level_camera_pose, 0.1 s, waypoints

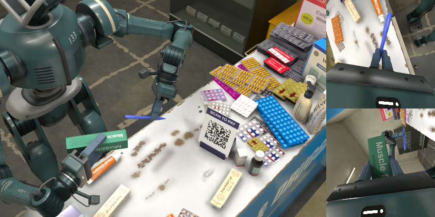R -143 826 638, 56 -13 82, -4 98 18, 47. L -2 931 840, -28 84 -46, -19 42 89, 9. Base. Camera 1955, 2 73 68, 100 -3 0
R464707409556487582496598518047 L500733460472584454481542589009 B500500500

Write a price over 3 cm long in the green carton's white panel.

R464707410555488582496598517044 L493728455464578449497554584006 B499500500
